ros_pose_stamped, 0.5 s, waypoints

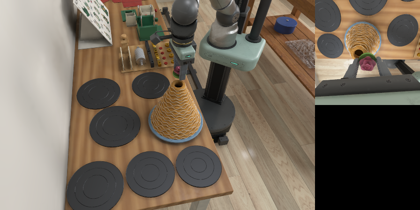R 634 7 1071, -1 -1 -100, -70 -72 1, 46. Camera 1236 255 1621, -58 -33 -75, -49 87 0
pose: {position: {x: 0.6340, y: 0.0067, z: 1.0709}, orientation: {x: 0.926, y: -0.377, z: -0.002, w: 0.003}}
gripper: {position: 0.0464}

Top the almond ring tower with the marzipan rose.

pose: {position: {x: 0.6589, y: 0.0170, z: 1.0604}, orientation: {x: 0.926, y: -0.377, z: 0.001, w: 0.003}}
gripper: {position: 0.0406}
